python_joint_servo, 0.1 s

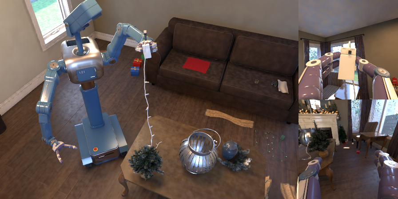R joints 68 25 65 122 -87 -83, 570 -297 805, 81 56 -16, 57 -82 3, 126, tips 0 -75 146, 12 74 147, -12 74 147. L joints 164 18 66 -76 32 148, 729 293 1720, 87 -35 35, -32 -94 -13, 31, tips 0 23 145, 12 -25 146, -12 -27 146. Torso joints 834. Camera 1674 -82 2342, -66 28 -70, 37 93 2
right.servo_j([1.189, 0.434, 1.135, 2.125, -1.517, -1.454])
right.gripper.move(0.126)
right.move_thumb(0.000, -0.075, 0.146)
right.move_index(0.012, 0.074, 0.147)
right.move_middle(-0.012, 0.074, 0.147)
left.servo_j([2.854, 0.316, 1.149, -1.329, 0.559, 2.581])
left.gripper.move(0.031)
left.move_thumb(0.000, 0.023, 0.145)
left.move_index(0.012, -0.025, 0.146)
left.move_middle(-0.012, -0.027, 0.146)
torso.move(0.834)

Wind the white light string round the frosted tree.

right.servo_j([1.187, 0.434, 1.133, 2.124, -1.518, -1.453])
left.servo_j([2.855, 0.317, 1.143, -1.348, 0.559, 2.598])
left.gripper.move(0.016)
left.move_thumb(0.000, 0.003, 0.138)
left.move_index(0.012, -0.002, 0.137)
left.move_middle(-0.012, -0.016, 0.143)
